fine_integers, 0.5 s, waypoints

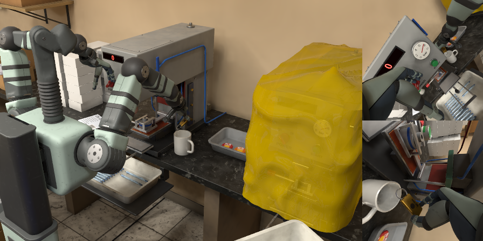R 633 -120 277, 52 -32 -79, 53 85 0, 15, tips 13 20 104, 13 58 105, 6 38 53, -8 36 47. L 338 64 486, 0 0 -100, -100 0 0, 81, tips 13 10 103, 18 -89 104, 3 -89 105, -11 -90 102. Camera -601 -1008 1028, 72 53 -45, 60 -80 0
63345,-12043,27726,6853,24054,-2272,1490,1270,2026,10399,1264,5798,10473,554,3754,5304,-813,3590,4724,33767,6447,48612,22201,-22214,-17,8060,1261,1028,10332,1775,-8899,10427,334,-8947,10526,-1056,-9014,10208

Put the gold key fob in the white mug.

63685,-12093,23844,6983,24331,-2058,25,1346,2466,10319,1315,5403,10400,554,3754,5562,-813,3540,4883,33794,6429,48602,22211,-22211,-7,8060,1261,1028,10332,1775,-8899,10427,334,-8947,10526,-1056,-9014,10208
